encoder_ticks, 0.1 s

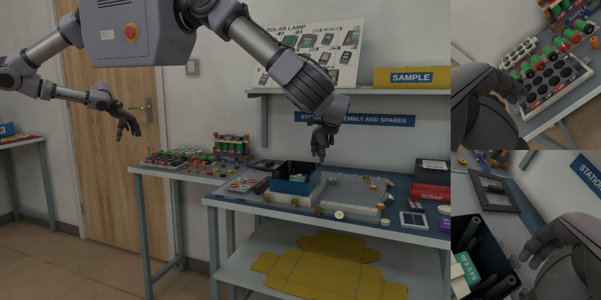R joints -19 52 108 63 -44 -23, 403 -429 137, 5 3 -100, 86 51 6, 48, tips 15 16 124, 23 79 125, 5 79 126, -11 40 66, -27 38 59. L joints -53 51 136 0 -46 51, 274 359 178, 0 0 -100, -100 0 0, 96, tips 15 12 123, 26 -105 124, 5 -106 125, -16 -106 122, -40 -102 103. Torso joints 569. Base. Camera -786 -709 451, 85 47 -23, 48 -88 -3
1827,2641,3282,2768,1547,1786,48,15,16,124,23,79,125,5,79,126,-11,40,66,-27,38,59,1450,2632,3592,2052,1525,2629,96,15,12,123,26,-105,124,5,-106,125,-16,-106,122,-40,-102,103,569,0,0,2048

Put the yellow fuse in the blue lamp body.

1993,2558,3124,2840,1390,1564,48,15,15,124,23,79,125,5,79,126,-11,40,66,-27,37,59,1445,2639,3592,2048,1528,2639,96,15,12,123,26,-105,124,5,-106,125,-16,-106,122,-40,-102,103,569,0,0,2048
